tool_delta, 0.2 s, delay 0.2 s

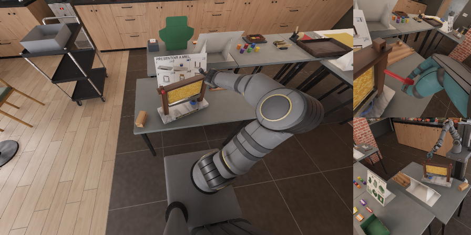R 209 501 552, -20 91 37, 88 1 47, 5, tips 13 27 104, 13 52 105, 6 37 53. Base. Camera 771, 0 84 55, 100 0 0

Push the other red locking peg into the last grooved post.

R524537493498501504495t501513496i501488496m500500501 B500500500
